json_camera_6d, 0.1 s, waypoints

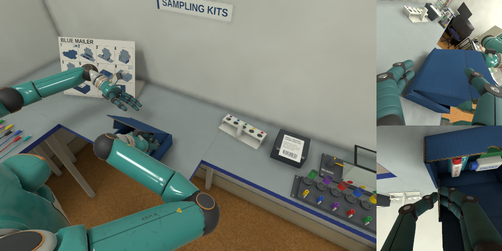R -132 57 785, 38 0 92, -84 -42 34, 0, tips 0 -8 145, 12 6 146, -12 6 146. L -240 -77 872, 77 63 -6, -20 16 -97, 100, tips 0 59 145, 12 -58 147, -12 -58 146. Base. Camera 724, -1 -69 -72
{"right": {"position": [-0.132, 0.057, 0.785], "rotation": [-0.386, 0.908, 0.161, -0.840, -0.418, 0.345], "gripper": 0.000, "thumb": [0.000, -0.008, 0.145], "index": [0.012, 0.006, 0.146], "middle": [-0.012, 0.006, 0.146]}, "left": {"position": [-0.240, -0.077, 0.872], "rotation": [0.603, -0.758, -0.249, -0.203, 0.157, -0.967], "gripper": 0.100, "thumb": [0.000, 0.059, 0.145], "index": [0.012, -0.058, 0.147], "middle": [-0.012, -0.058, 0.146]}, "base": [0.000, 0.000, 0.000]}

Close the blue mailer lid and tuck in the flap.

{"right": {"position": [-0.131, 0.059, 0.787], "rotation": [-0.388, 0.911, 0.143, -0.841, -0.413, 0.349], "gripper": 0.000, "thumb": [0.000, 0.015, 0.132], "index": [0.012, -0.011, 0.137], "middle": [-0.012, -0.011, 0.139]}, "left": {"position": [-0.204, -0.038, 0.869], "rotation": [0.593, -0.785, -0.179, -0.171, 0.095, -0.981], "gripper": 0.101, "thumb": [0.000, 0.060, 0.145], "index": [0.012, -0.059, 0.147], "middle": [-0.012, -0.059, 0.147]}, "base": [0.000, 0.000, 0.000]}
